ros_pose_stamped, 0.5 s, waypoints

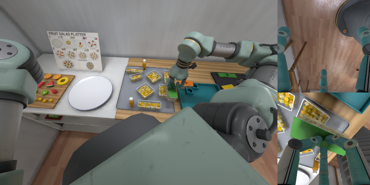R 284 -393 161, 1 1 -100, -79 62 0, 10, tips 0 -12 145, 11 6 145, -12 7 145. L 299 378 274, 0 0 -100, 0 -100 0, 142, tips 0 82 147, 71 -41 147, -71 -41 147. Base. Head -31 54. Camera 87 -40 583, 50 -30 -81, -52 -85 0
right_pose: {position: {x: 0.2836, y: -0.3928, z: 0.1607}, orientation: {x: -0.438, y: 0.899, z: 0.001, w: 0.005}}
right_gripper: {position: 0.0095}
right_thumb: {thumb_x: 0.0000, thumb_y: -0.0124, thumb_z: 0.1449}
right_index: {index_x: 0.0108, index_y: 0.0060, index_z: 0.1448}
right_middle: {middle_x: -0.0117, middle_y: 0.0068, middle_z: 0.1451}
left_pose: {position: {x: 0.2992, y: 0.3780, z: 0.2736}, orientation: {x: 1.000, y: 0.000, z: -0.001, w: 0.000}}
left_gripper: {position: 0.1421}
left_thumb: {thumb_x: 0.0000, thumb_y: 0.0820, thumb_z: 0.1466}
left_index: {index_x: 0.0711, index_y: -0.0411, index_z: 0.1465}
left_middle: {middle_x: -0.0711, middle_y: -0.0411, middle_z: 0.1465}
base: {forward: 0.0000, left: 0.0000, turn_left: 0.000}
head: {pan: -0.546, tilt: 0.948}

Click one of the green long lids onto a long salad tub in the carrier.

right_pose: {position: {x: 0.1452, y: -0.5530, z: 0.1301}, orientation: {x: -0.428, y: 0.904, z: 0.002, w: 0.003}}
right_gripper: {position: 0.0060}
right_thumb: {thumb_x: 0.0000, thumb_y: 0.0064, thumb_z: 0.1344}
right_index: {index_x: -0.0122, index_y: -0.0068, index_z: 0.1281}
right_middle: {middle_x: 0.0120, middle_y: -0.0075, middle_z: 0.1281}
left_pose: {position: {x: 0.2994, y: 0.3782, z: 0.2739}, orientation: {x: 1.000, y: 0.000, z: -0.002, w: 0.000}}
